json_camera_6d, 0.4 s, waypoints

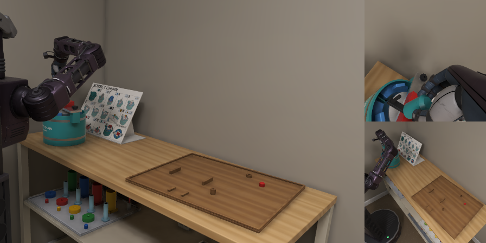R -597 -196 1665, -2 96 29, -57 -25 79, 17, tips 13 26 104, 20 54 105, 5 56 105, -8 34 48, -18 34 43. Base. Camera 547, 7 -97 -22
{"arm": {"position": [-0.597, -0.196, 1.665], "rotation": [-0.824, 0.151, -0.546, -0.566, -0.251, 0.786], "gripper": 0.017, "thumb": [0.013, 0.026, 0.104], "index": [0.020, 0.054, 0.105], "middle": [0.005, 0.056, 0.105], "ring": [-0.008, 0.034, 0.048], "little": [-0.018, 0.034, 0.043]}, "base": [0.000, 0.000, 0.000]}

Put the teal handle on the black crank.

{"arm": {"position": [-0.629, -0.188, 1.672], "rotation": [-0.825, 0.164, -0.541, -0.565, -0.262, 0.782], "gripper": 0.002, "thumb": [0.014, 0.046, 0.097], "index": [0.018, 0.045, 0.102], "middle": [0.005, 0.045, 0.101], "ring": [-0.008, 0.034, 0.048], "little": [-0.018, 0.035, 0.043]}, "base": [0.000, 0.000, 0.000]}
